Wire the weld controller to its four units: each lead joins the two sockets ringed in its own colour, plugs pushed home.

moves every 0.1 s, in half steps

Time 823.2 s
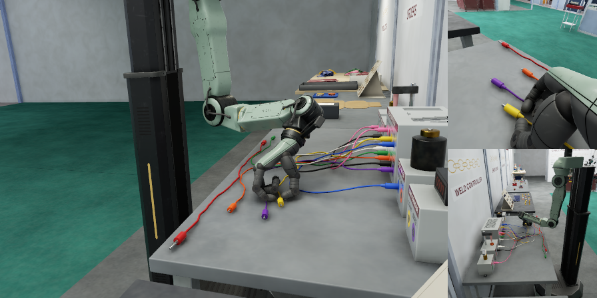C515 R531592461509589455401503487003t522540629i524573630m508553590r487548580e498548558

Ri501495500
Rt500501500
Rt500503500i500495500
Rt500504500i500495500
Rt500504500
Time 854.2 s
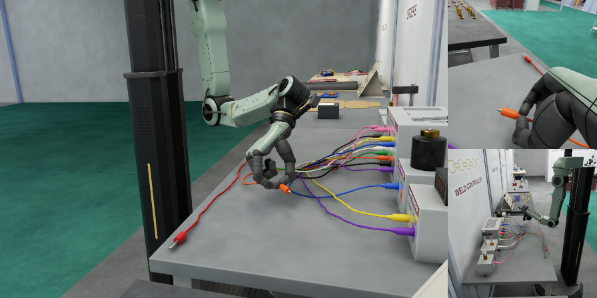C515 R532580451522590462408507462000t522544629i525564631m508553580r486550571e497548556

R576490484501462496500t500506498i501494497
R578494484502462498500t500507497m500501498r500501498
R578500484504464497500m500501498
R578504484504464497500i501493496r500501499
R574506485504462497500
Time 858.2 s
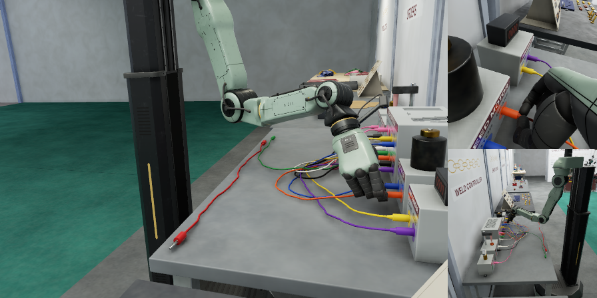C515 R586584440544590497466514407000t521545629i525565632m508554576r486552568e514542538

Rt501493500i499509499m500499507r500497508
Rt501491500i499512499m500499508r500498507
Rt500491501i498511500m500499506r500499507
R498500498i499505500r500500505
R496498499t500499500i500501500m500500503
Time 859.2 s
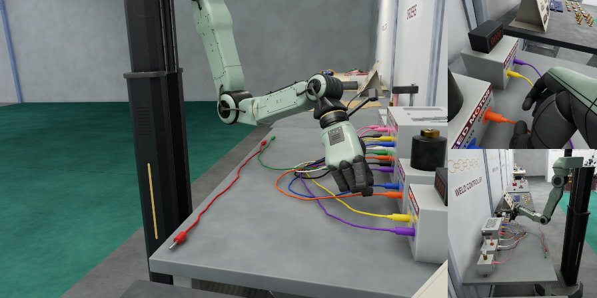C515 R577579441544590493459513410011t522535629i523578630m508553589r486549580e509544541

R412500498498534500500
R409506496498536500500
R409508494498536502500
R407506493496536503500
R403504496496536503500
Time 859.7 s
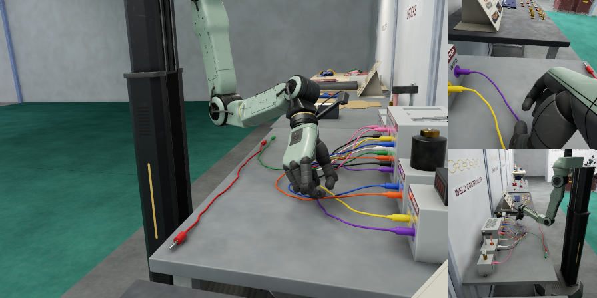C515 R551580439539589477432511428011t522535629i523578630m508553589r486549580e502546548

R401502496498536502500
R401502496498536502500
R401502494496536503500
R401504494499538504500
R403504494499538504500
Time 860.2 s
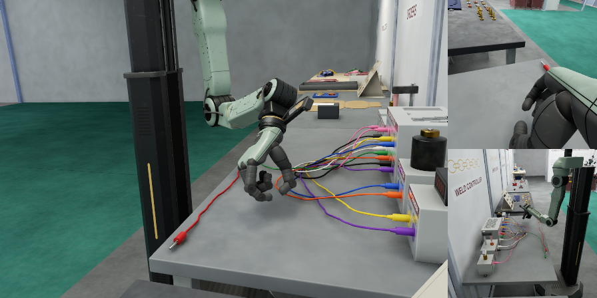C515 R523580437527589464411509455011t522535629i523578630m508553589r486549580e498547551

R405506493499536504500
R405508493499536504500
R407506493499538504500
R407504493497538505500
R407502495499536504500
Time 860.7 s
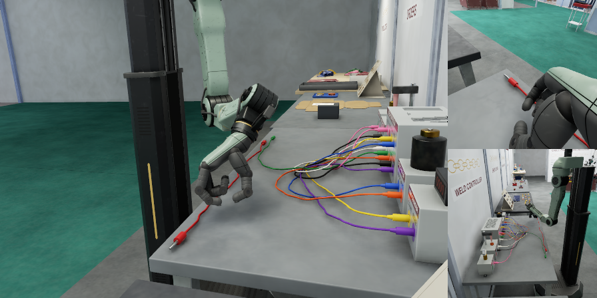C515 R496582435511589456401506488011t522535629i523578630m508553589r486549580e496547549

R411502496499534504500
R421504494499532504500
R443510489500524502500
R465514487500514502500
R484510491
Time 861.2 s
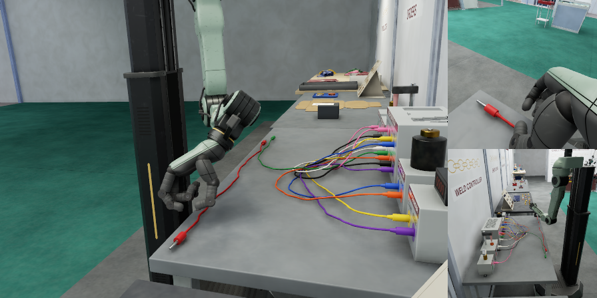C515 R478584433498589454401504512011t522535629i523578630m508553589r486549580e495546543

R495502497500502502500
hold
hold
hold
hold
R499502486
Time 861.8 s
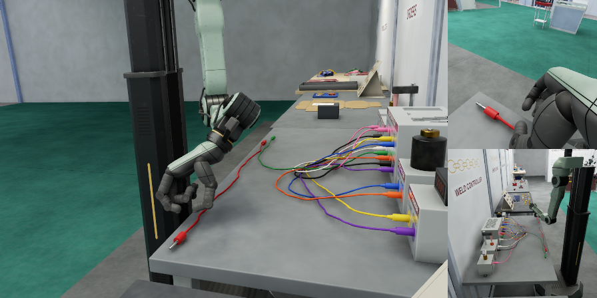C515 R477584433497589455401503513011t522535629i523578630m508553589r486549580e495546543

R498506470
R497512456
R496518450
R497524464498500500500
R499530484
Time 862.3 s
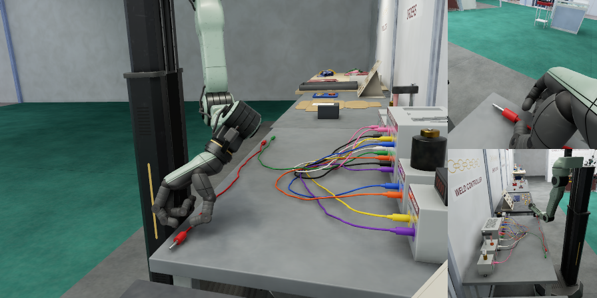C515 R476588422497589454401503513011t522535629i523578630m508553589r486549580e496543533

R500528498
R500520502
R500510502
hold
hold
Rt500503500i500497501
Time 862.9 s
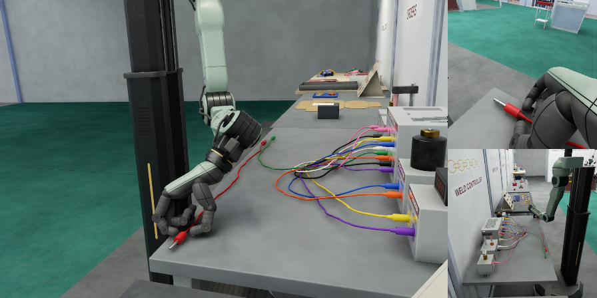C515 R476592422496589454401503513011t522535629i524577630m508553589r486549580e496543533

Rt500505500i500496501
Ri500496500
Ri501495500
Ri501495500
Rt500501500
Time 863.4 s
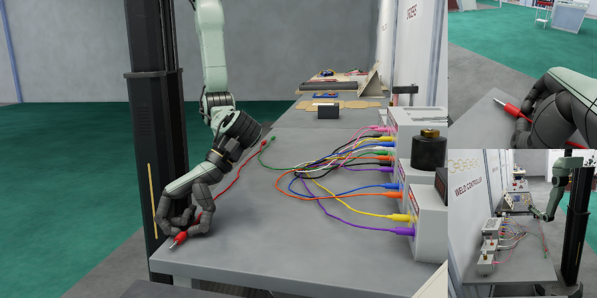C515 R476592422497589454401503513002t522540629i525570630m508553589r486549580e496543533

Rt500501500i500496500
Rt500503500i500495500
Rt500504500
Ri501496500
Rt499500500i500502500
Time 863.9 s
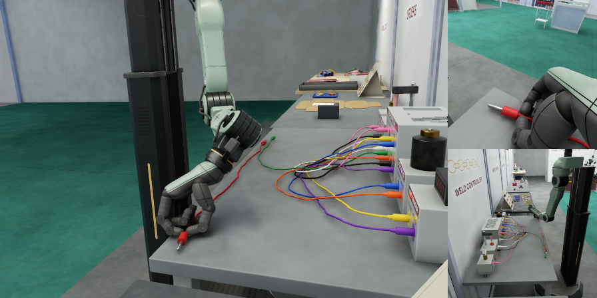C515 R476592422497589454401503513000t523543629i525566631m508553589r486549580e496543533

Rt500502499i501497499r500500499
Rt500506497i501494497m500500496r500500496
Rt500508496i501491496
R500496500i501492496r500500496
R502486500t500507497m500500496r500500497
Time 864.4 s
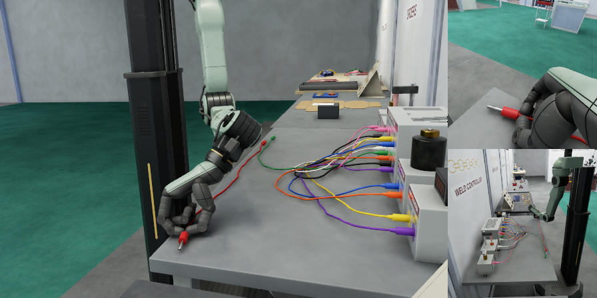C515 R476592422497589454401503513000t523544628i525564630m508553585r487549575e496543533

R512472498500496498500i501494497r500500497
R527460494500492498500t500504499i501496499m500500496r500501497
R551456489500490500500i501497499m500500496r500501497
R576458484500484500500r500501497
R594464482500480498500i500496498m500500497r500501497
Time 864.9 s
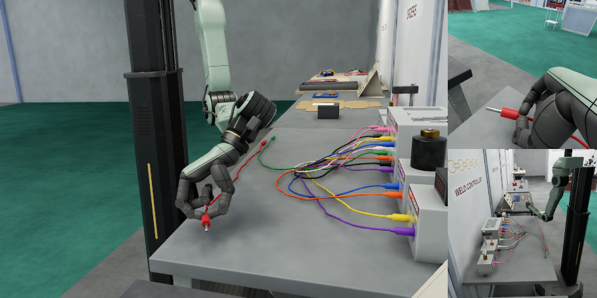C515 R490582419502589454400504503000t523544629i525565631m508553579r486550570e499543532

R601470483500478498500t500505498i500495498m500501497
R603474487500476498500i501494497r500501498
R605474493500476498500t500507497m500501498
R604474499499476496500t500506497r500501499
R603474505499476496500t501507497i501494497
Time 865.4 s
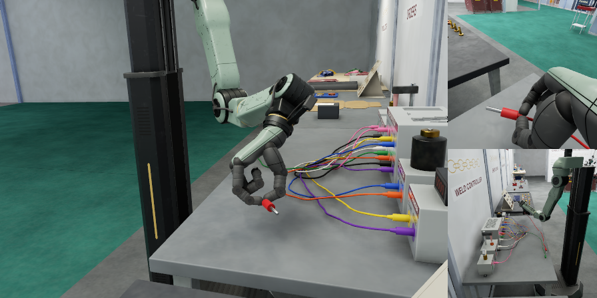C515 R519574417514588455402506481000t522544629i525564631m508554576r486551568e506541530

R600474518502476498500t501508496i501493496
R598472529502476498500t501507497
R594474542499476496500t501508496
R587476555499476496500t501509496i502492496
R579478567501476496500t501510495i502491495
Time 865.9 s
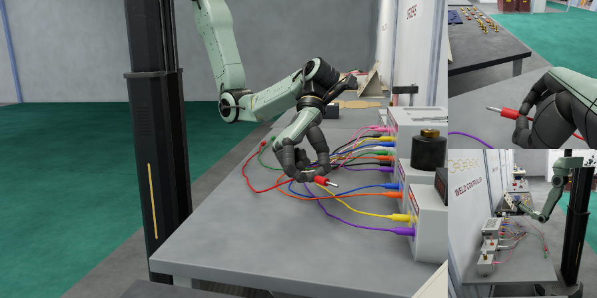C515 R546567428525588459409507459000t523544629i526564631m508554576r486552568e511542534

R573480575502476498500
R566482580502478498500
R561484585501478496500
R556488591502478498500
R552490591502478498500
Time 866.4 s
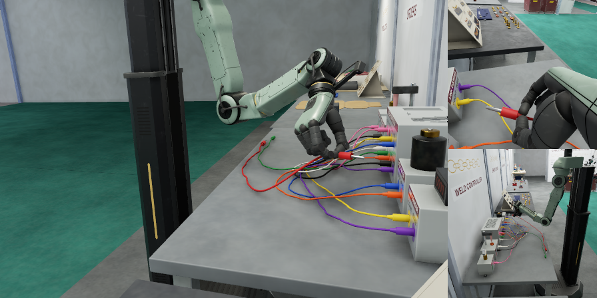C515 R564562452534588466419509441000t523544629i526564631m508554576r486552568e510545546

R550492594502480498500
R549492596502480498500
R547494597502480498500
R547496597504478497500
R545500597504478499500
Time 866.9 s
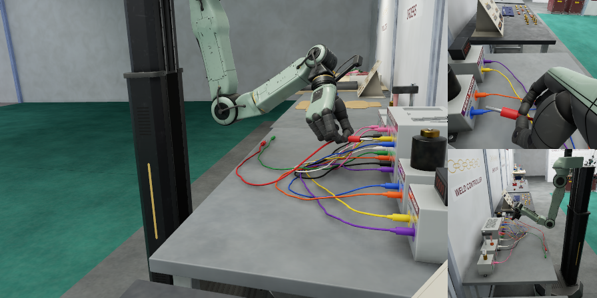C515 R577561479542587474432511427000t523544629i526564631m508554576r486552568e505547556

R543502597504478499500
R543506597504478499500
R543508597504478501500
R545512597504476501500
R547516597506476501500
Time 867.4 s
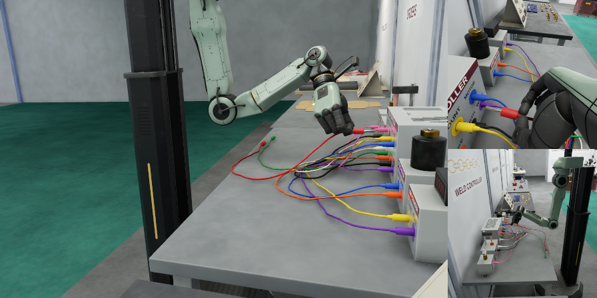C515 R590563506545588485449512415000t523544629i526564631m508554576r486552568e502548562

R549520586507478503500
R551522569505482503500
R549520547505486503500
R541516522504490501500
R527512504
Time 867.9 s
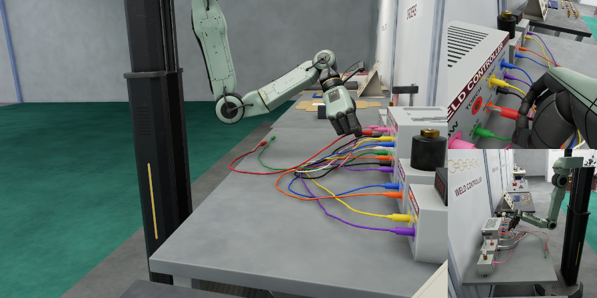C515 R602568520544590494460513409000t523544629i526564631m508554576r486552568e506547563

R512504500
Rt500508496i500492496
Rt500505497i500495497m500500499r500500499
Rt500505498i500496498
Rm500500501r499500500
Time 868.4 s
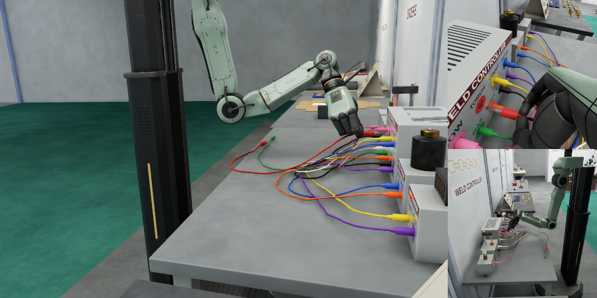C515 R603568520544589494461514409000t522544629i525564631m508554575r486552567e507547563

Rr500500501
R504500497500502500500
R509502494500504500500
R515502493500504500500
R517502494
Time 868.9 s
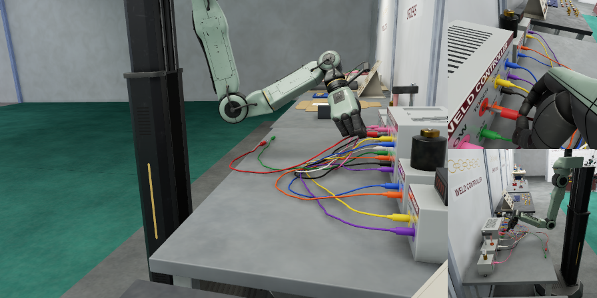C515 R605568519544589493458514410000t522544629i525564631m508554577r486552568e509547562

R515500495
R511500496
R509500496
R511498496
R513498495
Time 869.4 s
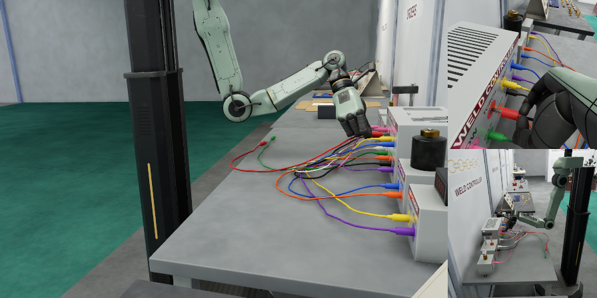C515 R608568518544589493458514410000t522544629i525564631m508554577r486552568e513546562

R513500495
R511500496t501506497i501494497
Rt501507497m500500499
R504500499t501508496i501493496
Ri502492496r500500499
Rt502509495i502491495
R506500499t502510495
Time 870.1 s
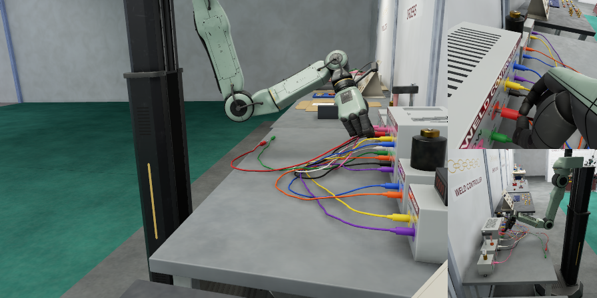C515 R610568517544589493458514410000t522545629i526564631m508554576r486552567e514546562

R513500495
R521500494i501491495
R525498493
R529498490
R527500490
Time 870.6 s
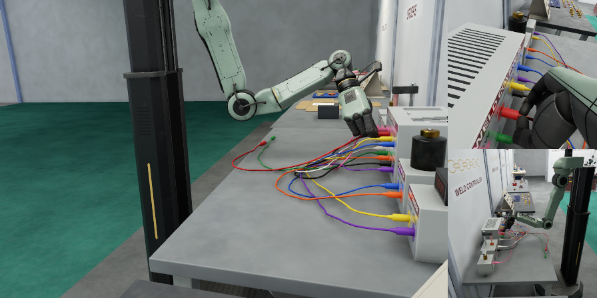C515 R613568516544590493458514410000t522545629i525564630m508554576r486552567e517545561

R521498492
hold
R519498492
R513500495
R509500496
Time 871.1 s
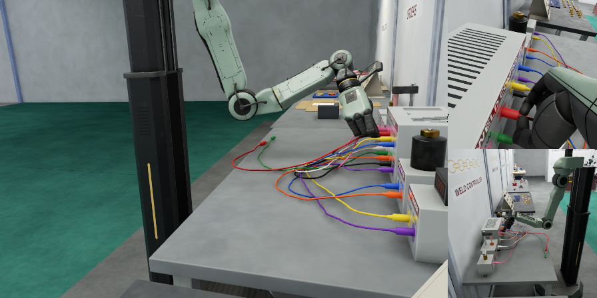C515 R613568516544589493458514410000t522545629i525564630m508554576r486552567e518545561

R509500496500500500500
hold
hold
R505500497t502508496i502493496m500500501r500500501
R500500500t501501498i500501498m500500502r500498505
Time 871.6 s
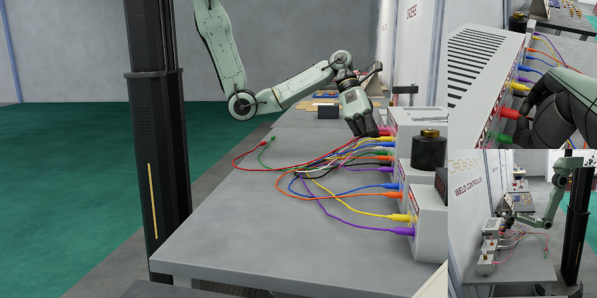C515 R613568516544589493458514410000t522545629i525564631m508554576r486552568e517545561

Rt501493500i499510500m500499507r500499506
Rt500490501i498513500m500497510r500497509
Rt500490501i498512501m500499510r500498508
Rt501492501i499506500m500500507r500499506
R498500500t500498500r500500503
